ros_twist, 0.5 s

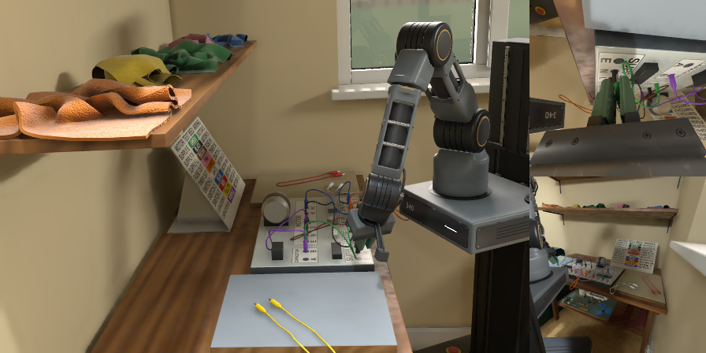R 392 70 91, -6 -55 -84, 100 -7 -3, 10. Base. Camera 1025 1191 676, -32 -90 -31, -93 35 -6

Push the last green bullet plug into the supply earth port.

twist: {linear: {x: 0.007, y: -0.001, z: -0.031}, angular: {x: -0.02, y: -0.05, z: -0.03}}
gripper: {position: 0.000}
cmd_vel: {linear: {x: 0.000, y: 0.000}, angular: {z: 0.000}}
